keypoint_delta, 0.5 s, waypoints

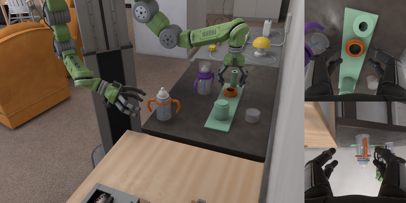R -98 606 954, 88 46 -14, 17 -1 99, 96, tips 18 -56 147, 18 56 146, -18 56 146, -18 -56 146. L 337 620 1122, -1 100 0, 96 1 -27, 68, tips 18 42 147, 18 -42 147, -18 -42 146, -18 42 147. Base. Camera 1516, -4 53 85, 100 7 0

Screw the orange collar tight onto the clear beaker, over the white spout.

R558520528500498502500500493t500500500i500500500m500500500r500500500 L498506499506499500497500501t500501500i500500500m500500501r500500501 B500500500
